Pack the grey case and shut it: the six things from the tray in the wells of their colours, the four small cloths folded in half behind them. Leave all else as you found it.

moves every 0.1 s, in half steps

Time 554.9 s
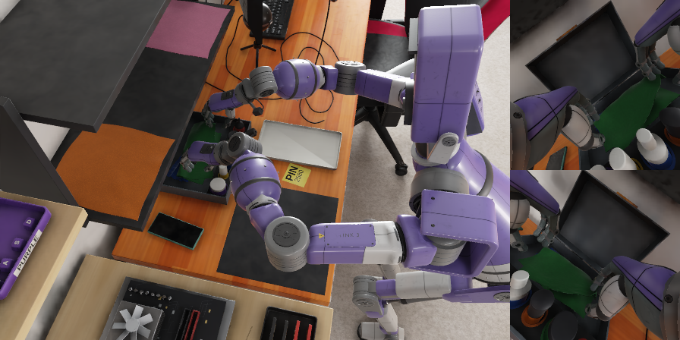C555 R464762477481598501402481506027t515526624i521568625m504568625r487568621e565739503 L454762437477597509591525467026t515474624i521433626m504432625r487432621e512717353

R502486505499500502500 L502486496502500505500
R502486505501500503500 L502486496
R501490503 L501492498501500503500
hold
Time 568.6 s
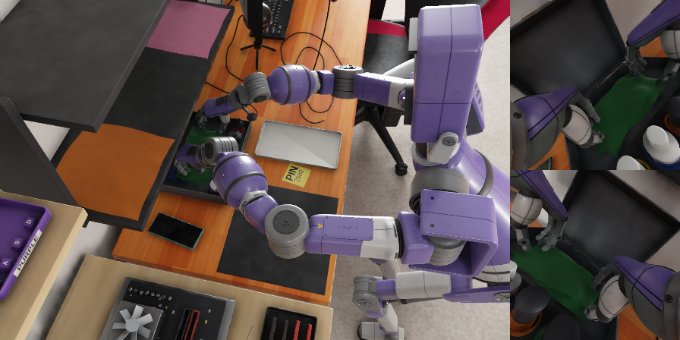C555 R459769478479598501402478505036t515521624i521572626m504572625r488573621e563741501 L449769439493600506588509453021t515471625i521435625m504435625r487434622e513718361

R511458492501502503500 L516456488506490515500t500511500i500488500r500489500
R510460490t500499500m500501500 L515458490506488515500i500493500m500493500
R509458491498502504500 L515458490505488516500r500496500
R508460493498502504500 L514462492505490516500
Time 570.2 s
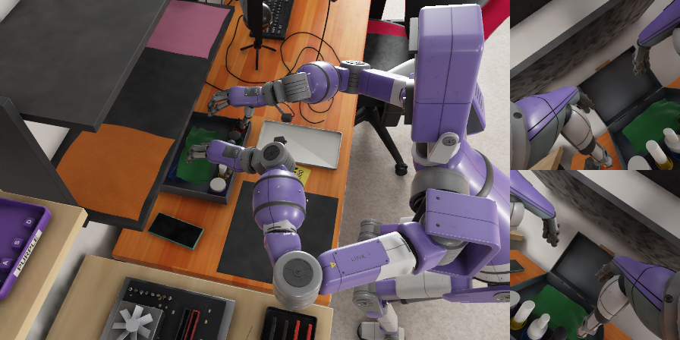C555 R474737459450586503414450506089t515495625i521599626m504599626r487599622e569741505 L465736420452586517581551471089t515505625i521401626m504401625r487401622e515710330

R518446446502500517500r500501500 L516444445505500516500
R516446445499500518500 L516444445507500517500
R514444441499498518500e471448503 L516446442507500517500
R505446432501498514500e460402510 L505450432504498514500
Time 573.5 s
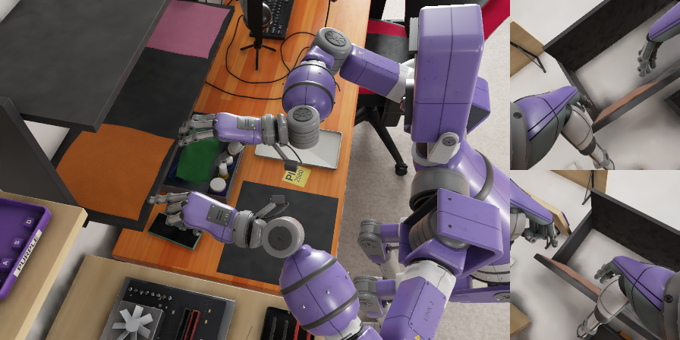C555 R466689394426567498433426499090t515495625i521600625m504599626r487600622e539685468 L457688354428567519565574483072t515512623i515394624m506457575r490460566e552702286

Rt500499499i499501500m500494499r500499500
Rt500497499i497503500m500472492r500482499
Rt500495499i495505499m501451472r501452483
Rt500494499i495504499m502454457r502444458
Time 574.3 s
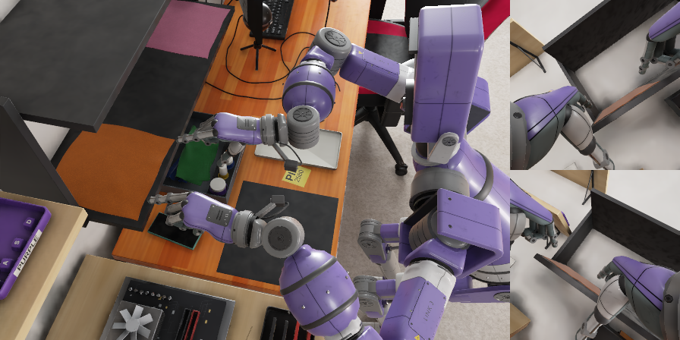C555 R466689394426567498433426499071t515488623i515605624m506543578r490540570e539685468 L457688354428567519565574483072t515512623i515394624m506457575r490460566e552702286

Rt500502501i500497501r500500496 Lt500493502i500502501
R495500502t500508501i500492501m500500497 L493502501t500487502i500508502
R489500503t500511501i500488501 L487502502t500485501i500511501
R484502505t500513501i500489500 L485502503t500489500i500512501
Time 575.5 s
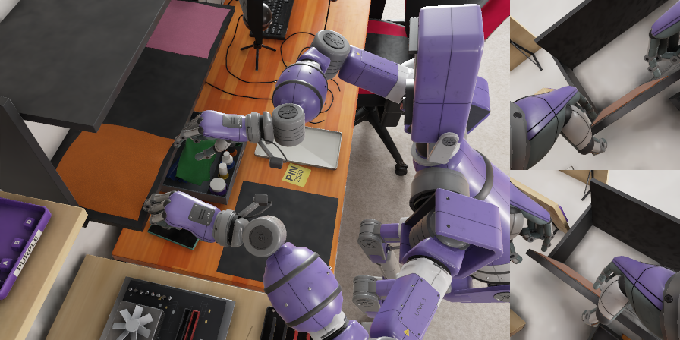C555 R458690396426567498433426499031t515514625i516576625m506544574r490540565e538687468 L448690355428567519565574483029t515484624i516422625m506457573r490459565e547702289

R486500504t499498500i499508500m500500501r500500501 L485502503m500500502r500500501
R486502504 L486502501
R486502504 L484502500
R486502504t500498500i500502500 L483500502
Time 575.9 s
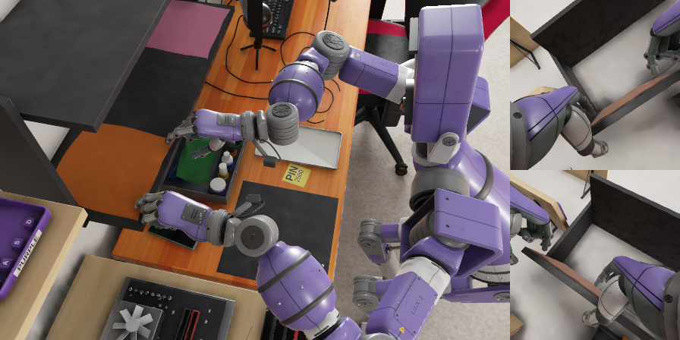C555 R456690397426567498433426499035t515513625i515581625m506544574r490540566e538687468 L445690356428567519565574483035t515488624i516419626m506457575r490459566e544702291

R486502504 L485500503e492494507
R486502504 L486502501e493494508
R486502504 L486502501e491498504
R489506503 L487508502e492502502
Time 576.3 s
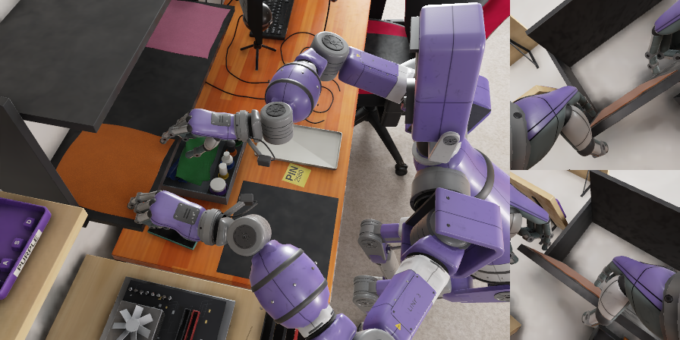C555 R452690398426567498433426499035t515512625i515582625m506544574r490540566e538687467 L442690356428567519565574483035t515488624i516419626m506457575r490459566e543701292

R490510501 L490510501e495502502
R492512502 L493512501e496502503
R493512501 L493512501
R495510502 L495510502
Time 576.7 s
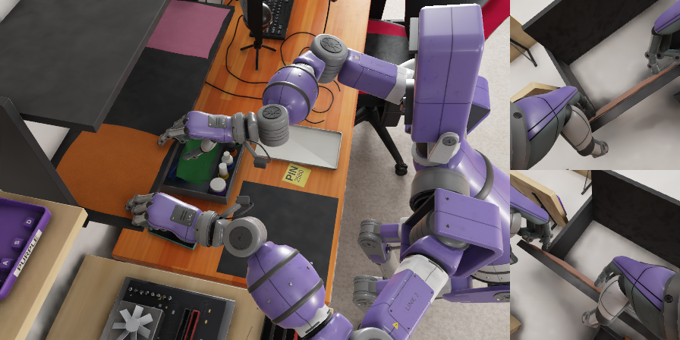C555 R451693399426567498433426499035t515512625i515582625m506544574r490540566e538689467 L440693357428567519565574483035t515488624i516419626m506457575r490459566e542701293

R498508499 L497508501
R500506500 L500506500
R500506500 L500508500
Li499501500
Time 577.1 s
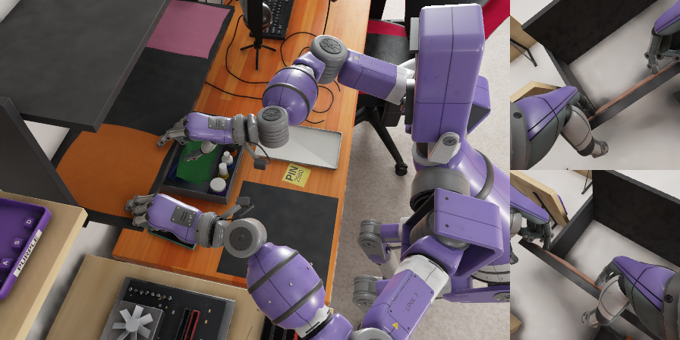C555 R451694399426567498433426499036t515512625i515583625m506544574r490540566e537690467 L440694357428567519565574483036t515488624i515416625m506457575r490459566e542702292

hold
Li500503500
Ri500498501 Li500504500
Rt500501500i500496501 Lt500498500
R500502500t500504500i500495500 L498502499i501502500
R501500498t501508499i501492499m500500497r500500497 L501502498t500494500i501507500m500500498r500500498
R501500498t500499500i500501500m500500501r500499500 L504500497t500497500i501505500m500500499r500501500
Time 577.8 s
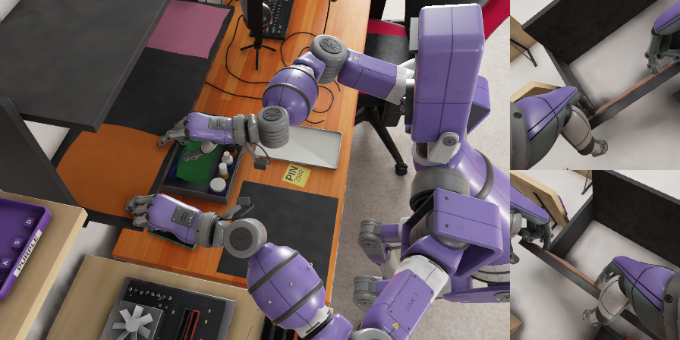C555 R451694398426567498433426499031t515517624i515582625m506544573r490540565e537690467 L440694357428567519565574483033t515485624i515416625m506457574r490459565e542702292

R504498497t501504500i501496500m500500499r500500499 L505498498t500496500i500501500
R504498497t500500501i500499500m500500502r500500502 L504498500i500505500
R503496499t500503500i500496500m501500500r500500501 L504498500t500499500i500502500m500500501
R503496499t500507499i500492499m500500498r500500498 L504498500t500498500i500505500r500499500
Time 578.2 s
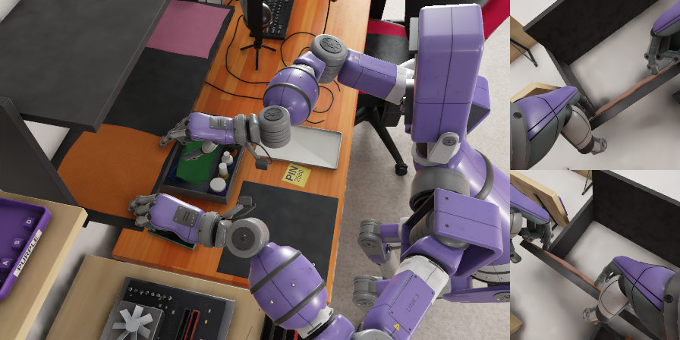C555 R452693398426567498433426499029t515518625i515581625m507544574r490540566e537690467 L441693357428567519565574483030t515482624i515418625m506457574r490460566e543702292

R503496499t500504500i500495500m500500501r500500501 L505496498t500497500i500507500
R503496499i500495500m500500501r500500501 Lt500496500i500510500
R504498497t500502500i500495500 L503498499i500507500
R504498497 L504498500t500497500i500506500
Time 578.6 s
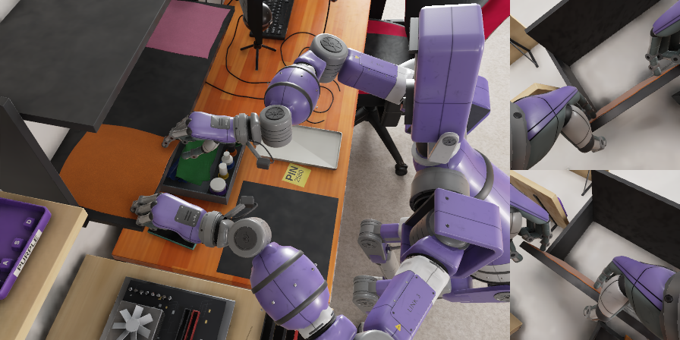C555 R452692398426567498433426499022t515522624i515576625m507544574r490540566e538689467 L442692356428567519565574483024t515479624i515423626m506457574r490460566e543702292

R504498497t500504500i500495500 L505498498t500497500i500506500
R503498499i500495500 L505498498t500496500i500506500
R501496498t499504500i500495500 L503498499t500496500i501507500
R501496498i500494500 L503498499t500496500i501508499
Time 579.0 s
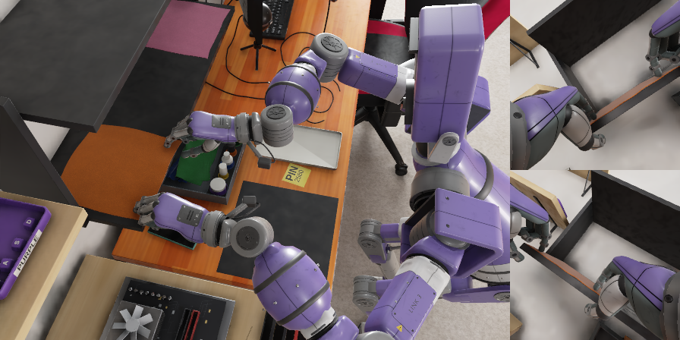C555 R453692398426567498433426499016t515526624i515572626m507544574r490540566e538688467 L443692356428567519565574483018t515475624i515426626m506457574r490460566e544702291

R504498497t500504500i501494500 L504498500t500496500i501508499
R504498497i500494500 L505498498t500496500i500508499
R503498499t500504500i500493500 L505498498t500496500
R503498499i500493500 L503498499t500497500i500506500
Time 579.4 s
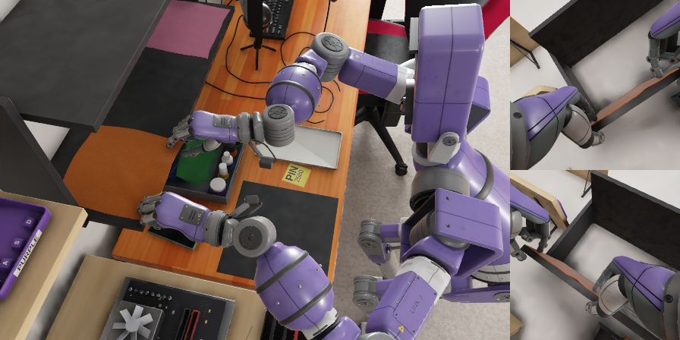C555 R454691397426567498433426499010t515530624i514568626m507544574r490540566e538688467 L444691356428567519565574483011t515470624i515431626m506457574r490460566e544702291

R503498499i501494499r500500499 L503498499t499496500i500506500
R503498499t501507498i502489497m500500498r500500498 L503498499t499496500i500507500
R503498499t500504500i501491499m499500500r500500499 L503498499t500496500i501508499
R501498498t500503500i501494500 L503498499t500496500i501509499
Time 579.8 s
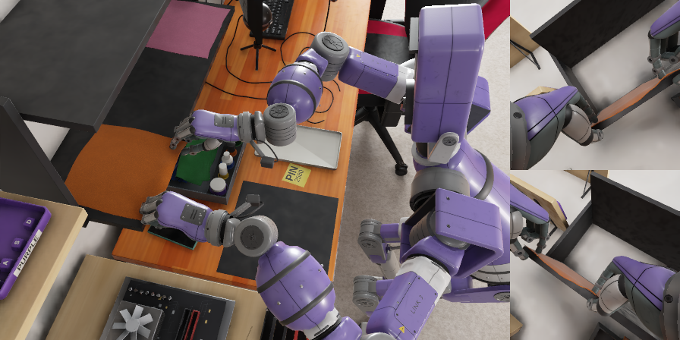C555 R454690397426567498433426499002t515535624i515562626m506544574r490540565e538687467 L445690356428567519565574483005t515466624i515435626m506457574r490460566e544701291

R500498500t500501501i500501500r500500501 L500498500t500496500i501509499
Rt500503500 L500498500t500496500i500504499
R500498500t500504500 Lt500496500i500502499
Rt500504500 L501500498t500496500
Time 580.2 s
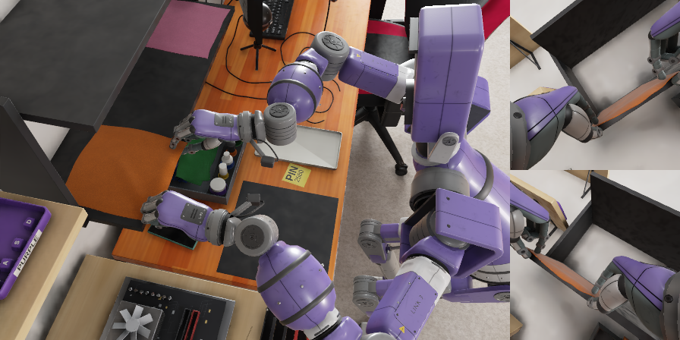C555 R454690397426567498433426499000t515538624i516563625m506544574r490540566e538687467 L445690356428567519565574483000t515461625i515438626m506456575r490460566e545701291

R503496499t500504500 L503498499t500495500
Rt500504500 Lt500495500
Rt500504500 L502498501t500495500
R500500500t499505500 Lt500496500
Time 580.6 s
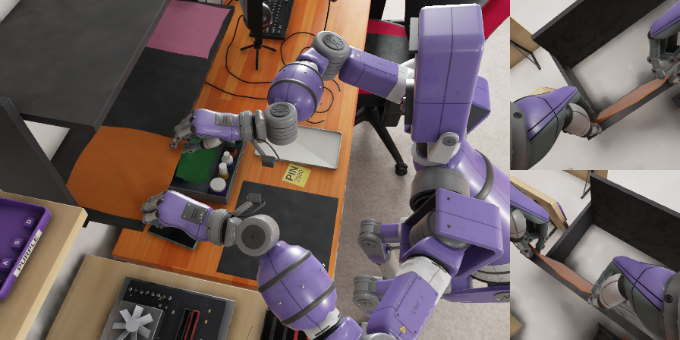C555 R455689397426567498433426499000t515543624i516563625m506544574r490540566e538687467 L446689356428567519565574483000t515456625i515439626m506456575r490460566e545701290

R503498499 Lt500499499i500503499
Rt500504500 L501498498t500495497i501507498m500500498r500500498
Rt501501499i500497499 L503498499t501491496i502512497m500500497r500500497
Rt501505497i501493498m500500497r500501498 Lt501490497m500500497
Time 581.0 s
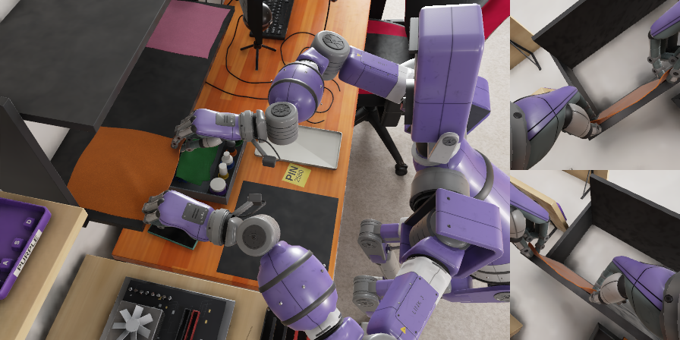C555 R455689397426567498433426499000t515546624i516562625m506544574r490540566e538687467 L446689356428567519565574483000t515456624i516440625m506456572r490459564e545701290

Rt501508497i501490498r500500497 Lm500500497r500500497
Rm500500497 Lm500500497r500500497
Rm500500497r500500497 Lm500500497
Rm500500497r500500497 Lm500500497r500500497
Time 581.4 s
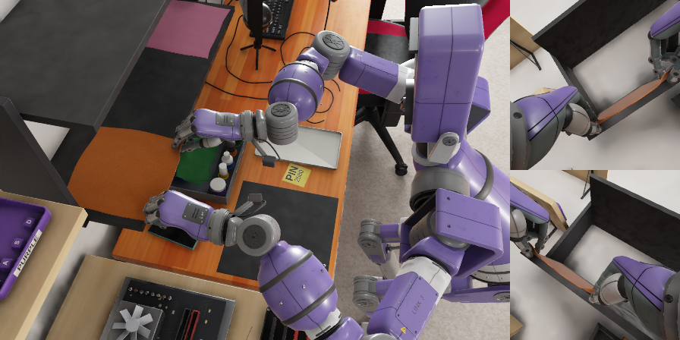C555 R455689397426567498433426499000t515546624i516560625m506544570r490540562e538687467 L446689356428567519565574483000t515456625i516440626m506456569r490459561e545701290

R502500501m500500497 L500500500m500500497
R508494498m500500497r500500497 L508494498499500502500m500500497r500499497
R516486495501500503500m500500497 L517486498m500500497
R522484494m500500497r500501497 L520482497m500500497r500499498
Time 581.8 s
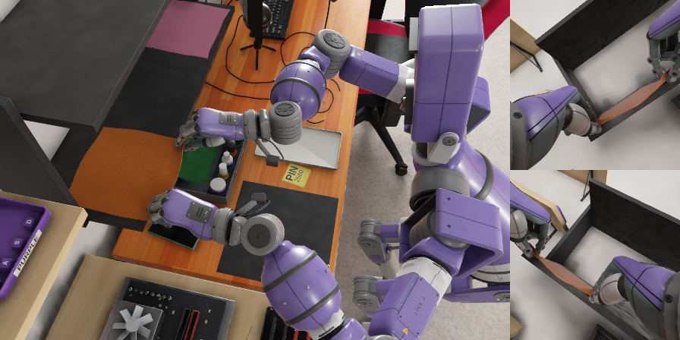C555 R458687396425566498434425499000t515546624i516560625m506544567r490540559e538686467 L448687355428566519564575483000t515456625i516440626m506456565r490459557e546701290

R523484496m500500497 L521482495m500500497r500499498
R521482495499500502500m500500497r500501498 L521482495501500503500m500499498
R519484494r500501498 L518484496r500499499
R511490497m500501498r500501499 L513490498
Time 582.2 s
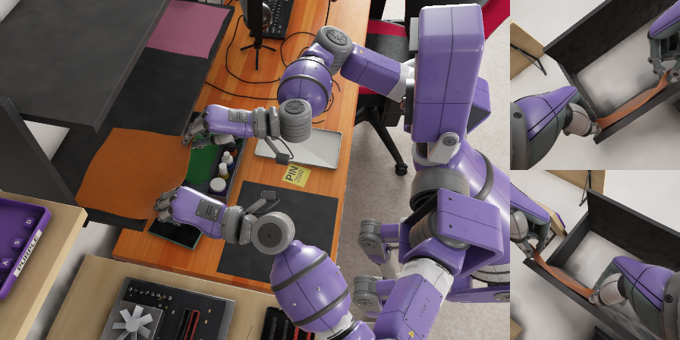C555 R462684395425566497434425499000t515546624i516560625m506544564r490542556e539684468 L452684354427565519563576483000t515456625i516440626m506455563r490457556e548701288

Rr500501499 L504496500
hold
Rr500501500
hold
R503498499 L503498499
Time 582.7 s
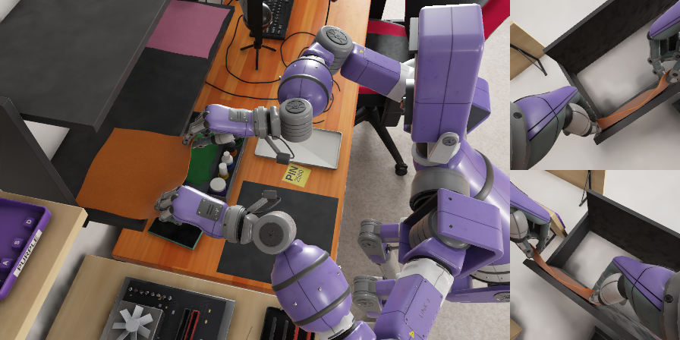C555 R462683395425566498434425499000t515546624i516560625m506545563r490543556e539683468 L453683354427566519563576483000t515456625i516440626m506455563r490457556e548700288

R517488498501500503500 L515486497502500501500
R531476497 L530474496501500503500
R537468495500500504500 L538468493500500504500
R537468495500500504500 L537470495502500505500
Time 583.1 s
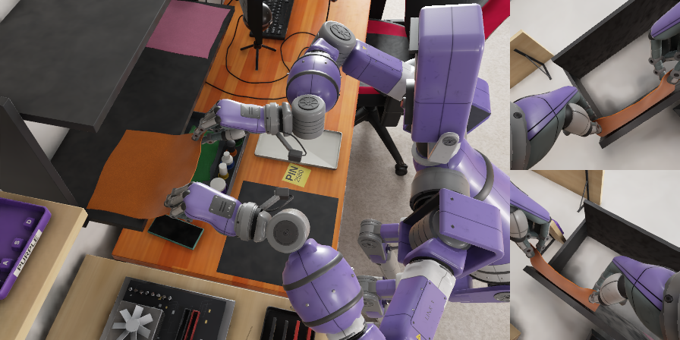C555 R468678394423564498436423499000t515546624i516560625m506545563r490543556e541680468 L459678353425563520561577484000t515456625i516440626m506455563r490457556e551700287

R537470495500500504500 L537470495
R538468493500500504500 L537470495501500503500
R537470495500500504500 L537470495500500504500
R537470495500500504500 L537470495502500505500
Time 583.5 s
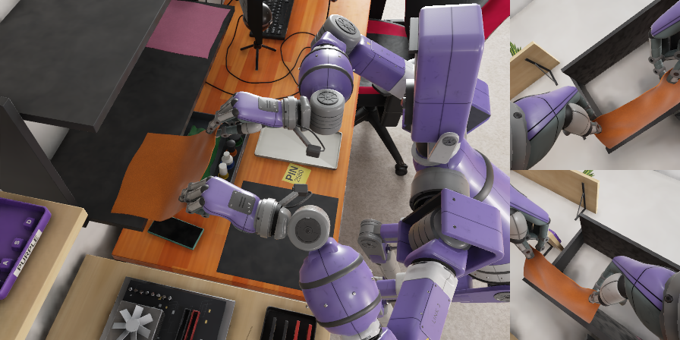C555 R476671393421561497439421499000t515546624i516560625m506545563r490543556e543676468 L467671352423561520559579484000t515456625i516440626m506455563r490457556e554700285

R534476496 L534474496
R531482497501500503500 L531484497501500503500
R529486497 L530486498
R529486497499500502500 L530486498
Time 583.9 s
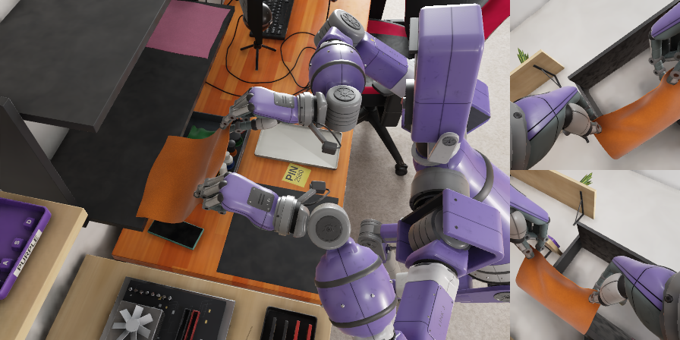C555 R483667392420559497441420499000t515546624i516560625m506545563r490543556e544673469 L474667352422559520557581485000t515456625i516440626m506455563r490457556e557700283

R530486498 L529486497501500503500
R530486498501500503500 L530486498
R530486498 L530486498
R528488499501500503500 L527488501499500502500
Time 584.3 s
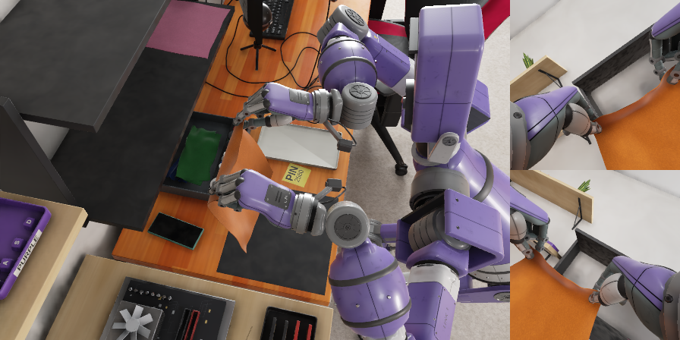C555 R490664392418558497442418499000t515546624i516560625m506545563r490543556e546670469 L481664351421558521556582485000t515455625i516440626m506455563r490457556e560700282

R515500506 L515500506
R502510513 L502510513
R495516518 L495516518
R493516517 L495516518
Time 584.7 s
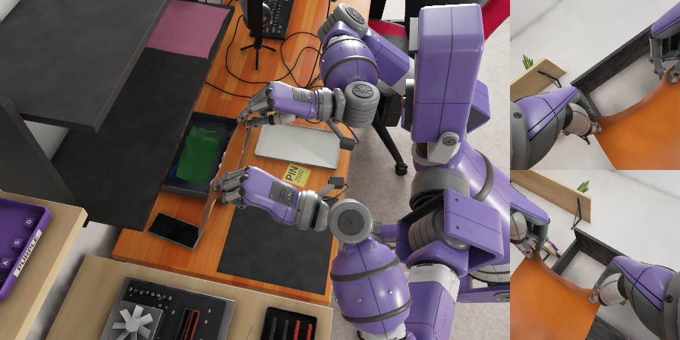C555 R491666395418557497443418498000t515546624i516560625m506545563r490543556e546670471 L481666354421558520556582485000t515455625i516440626m506455563r490457556e559700282

R496516516 L496514516
R497516519 L496516520
R495522534499502497500 L494524536501502498500
R494530553499504497500 L495530552
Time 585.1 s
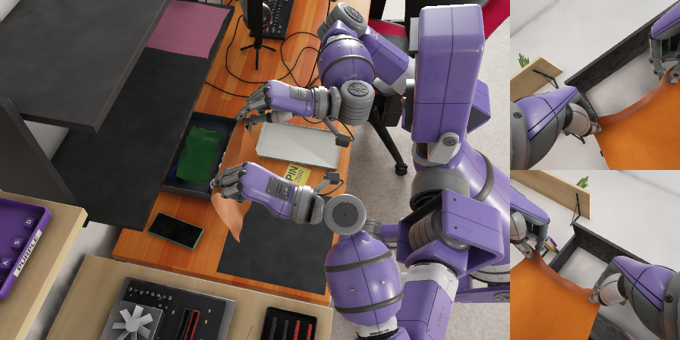C555 R490671401419558498442419499000t515546624i516560625m506545563r490543556e547673476 L480670360421558521556582485000t515455625i516440626m506455563r490457556e557700284

R496534562499504497500 L496534562499502497500
R497536564 L495536563499502497500
R496534562499502497500 L496534562499504497500e461488526
R495534559500502496500 L497532560499504497500
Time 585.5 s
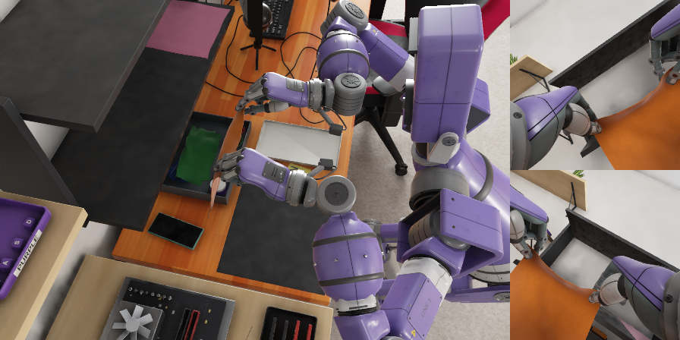C555 R489678415420560499440420501000t515546624i516560625m506545563r490543556e550679488 L479678374423560523557580483000t515456625i516440626m506455563r490457556e548698289

R496534562502504496500 L498532563
R496534562502504496500 L495536563499502497500
R496534562 L494534561499502497500
R497532560499502497500 L495532559499502497500
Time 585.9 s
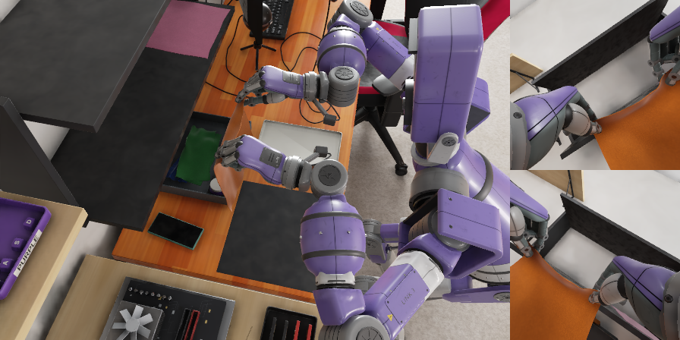C555 R488686428421561501439421501000t515546624i516560625m506545563r490543556e556686499 L479685387424561523558579482000t515456625i516440626m506455563r490457556e537697297

R496530562499504497500 L497532560497504496500
R497530560499502497500 L497530560e460496544
R496526557499502497500 L497528560499502497500
R498526558500502496500 L497526560
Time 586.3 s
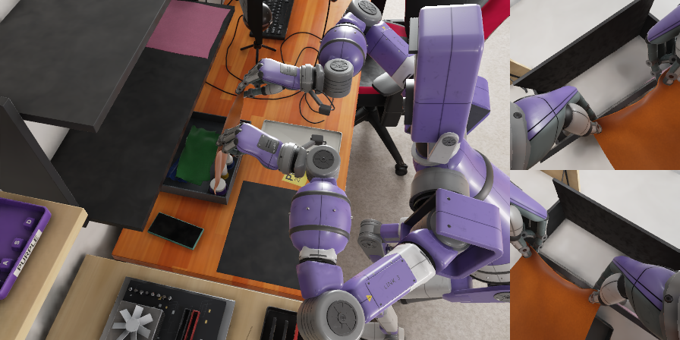C555 R488692441422563503437422503000t515546624i516560625m506545563r490543556e565692509 L478692400426563524560578480000t515456625i516440626m506455563r490457556e528697308

R497528560 L498526558499502497500
R497528560499502497500 L498528558499502497500
R498526558499502497500 L498526558499502497500e470502554
R496526557499502497500 L498526558499502497500e473502554
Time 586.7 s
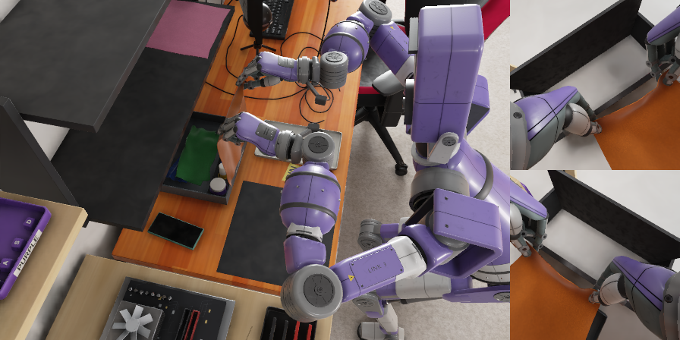C555 R487698454424565503435424504000t515546624i516560625m506545563r490543556e575698517 L478698413428565525561576479000t515456625i516440626m506455563r490457556e520698319

R497528560501502498500 L497528560499502497500e476500557
R496526557501502498500 L496526557
R497522546499502497500 L498522545499502497500
R497518535 L496518532
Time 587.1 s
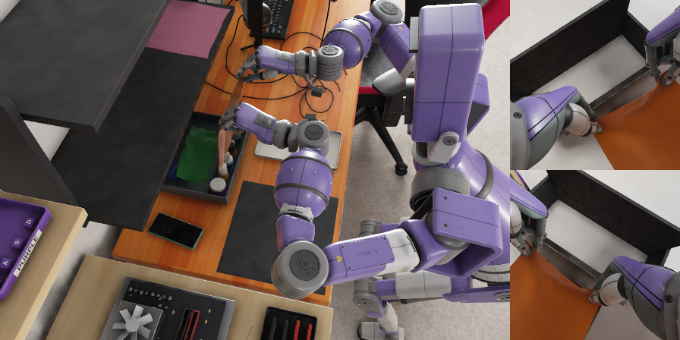C555 R487703465425566504434425505000t515546624i516560625m506545563r490543556e584702521 L477703424429566525562575478000t515456625i516440626m506455563r490457556e516699331

R496514528501500498500 L495516527
R496516525 L496516528
R497516526499500497500 L497514526
R497514526 L498514524499500497500
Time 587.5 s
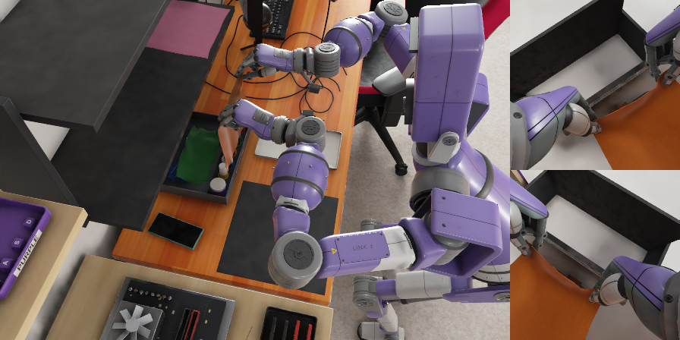C555 R486707471426567504433426505000t515546624i516560625m506545563r490543556e589704523 L476706430430566525563575478000t515456625i516440626m506455563r490457556e514701337

R499508515 L499508515
R500502504
hold
hold
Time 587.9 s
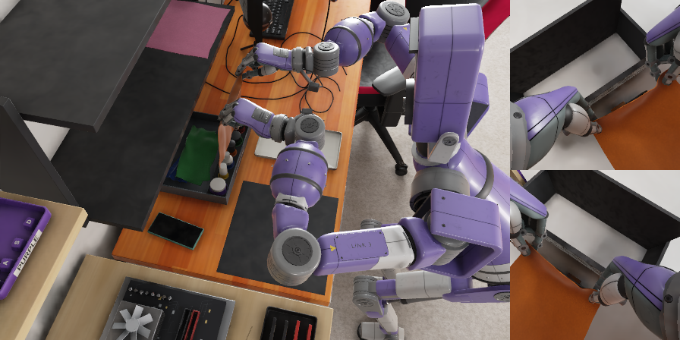C555 R486707472426567504433426505000t515546624i516560625m506545563r490543556e590704523 L476707431430567525563574477000t515456625i516440626m506455563r490457556e513701339

hold
hold
hold
hold
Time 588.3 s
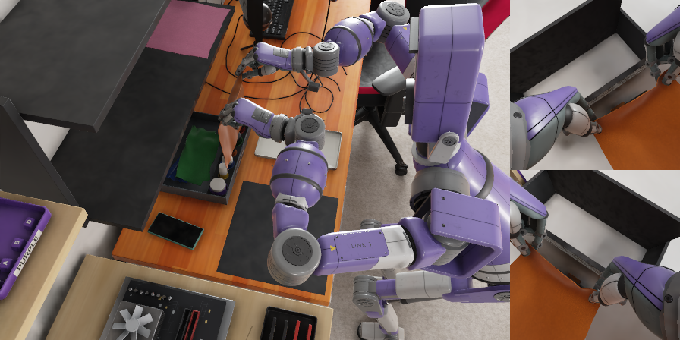C555 R486707472426567504433426505000t515546624i516560625m506545563r490543556e590704523 L476707431430567525563574477000t515456625i516440626m506455563r490457556e513701339

hold
hold
hold
hold
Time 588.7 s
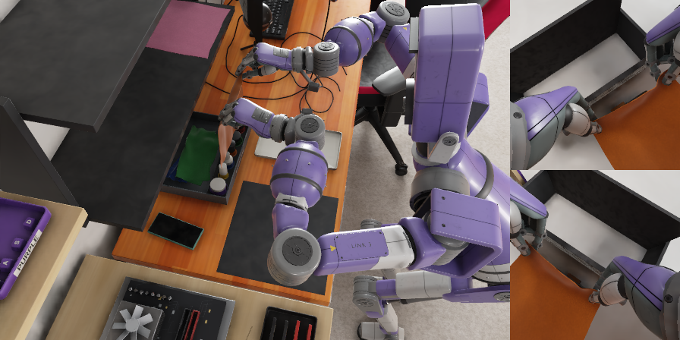C555 R486707472426567504433426505000t515546624i516560625m506545563r490543556e590704523 L476707431430567525563574477000t515456625i516440626m506455563r490457556e513701339

hold
hold
hold
hold
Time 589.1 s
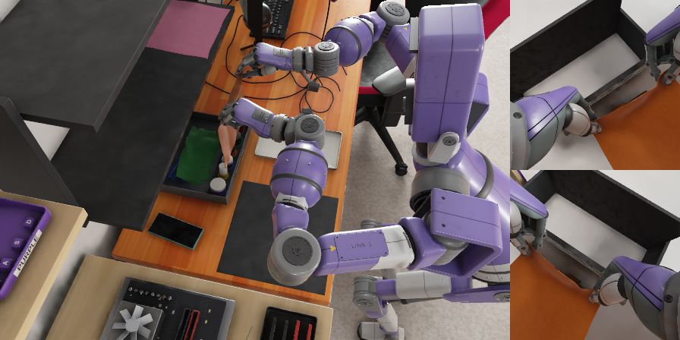C555 R486707472426567504433426505000t515546624i516560625m506545563r490543556e590704523 L476707431430567525563574477000t515456625i516440626m506455563r490457556e513701339

hold
hold
hold
hold
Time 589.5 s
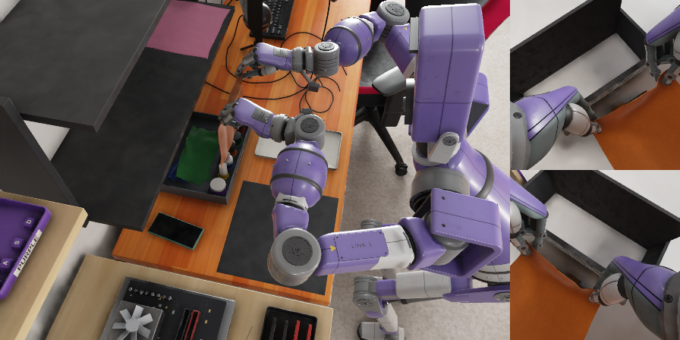C555 R486707472426567504433426505000t515546624i516560625m506545563r490543556e590704523 L476707431430567525563574477000t515456625i516440626m506455563r490457556e513701339

hold
Re499514502
Re494530499 Le500494500
Re490538497
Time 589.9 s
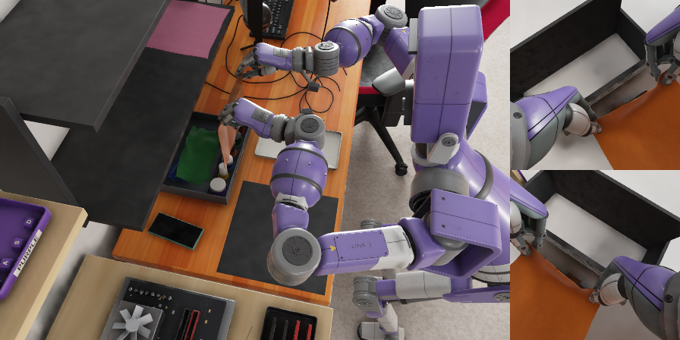C555 R486707472426567504433426505000t515546624i516560625m506545563r490543556e589707523 L476707431430567525563574477000t515456625i516440626m506455563r490457556e513701339

Re492542498
Re489544494 L500502500
Re487544491
Re487548491
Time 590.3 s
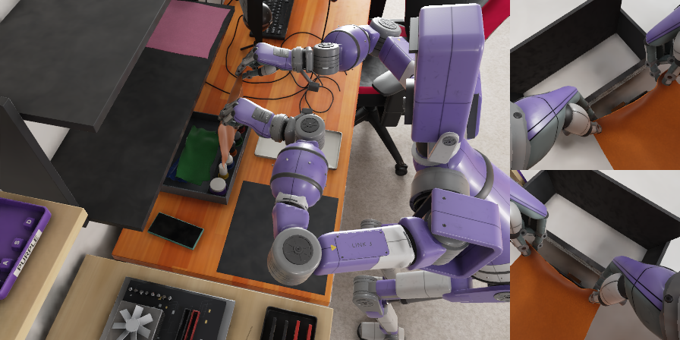C555 R486707472426567504433426505000t515546624i516560625m506545563r490543556e587717522 L476707431430567525563574477000t515456625i516440626m506455563r490457556e514700339

Re486550488
R498500499e484554484
Re481558481
Re479560475
